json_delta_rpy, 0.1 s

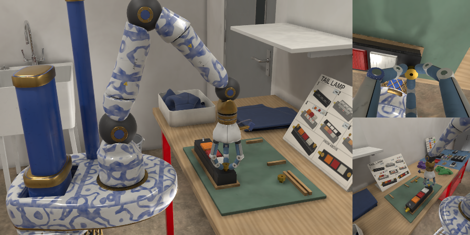R 388 41 85, 0 0 -100, -10 -100 0, 18, tips 0 -17 145, 14 8 145, -16 9 145. Base. Camera 243 -1056 676, -1 93 -36, 100 0 -3

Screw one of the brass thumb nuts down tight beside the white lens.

{"arm": {"position": {"x": -0.7, "y": 0.2, "z": -0.1}, "rotation": {"roll": 0.0, "pitch": 0.0, "yaw": -10.9}, "grip": 0.02}}
